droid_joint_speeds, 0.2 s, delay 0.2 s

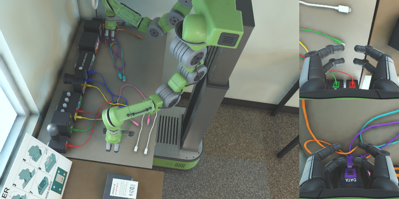R joints 18 13 13 79 131 133 23, 511 -336 22, 1 0 -100, 0 100 0, 37, tips 18 -23 142, 18 30 146, -18 14 133, -18 -13 133. L joints 42 -21 54 79 122 146 -11, 345 438 74, 0 0 -100, 0 100 0, 21, tips 19 18 131, 18 -19 131, -18 -19 131, -18 19 131. Torso joints 699. Base. Camera 206 1019 1337, 0 -57 -82, -99 -11 8

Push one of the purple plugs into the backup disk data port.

[-0.06, 0.24, -0.01, -0.31, -0.19, 0.17, -0.10, 0.71, 0.000, 0.000, 0.000, 0.000, 0.000, 0.000, 0.000, 0.000, 0.000, 0.000, 0.000, 0.000, 0.00, 0.01, 0.00, -0.01, 0.00, 0.00, 0.00, 0.83, 0.000, 0.000, 0.000, 0.000, 0.000, 0.000, 0.000, 0.000, 0.000, 0.000, 0.000, 0.000, 0.000, 0.000, 0.000, 0.00]
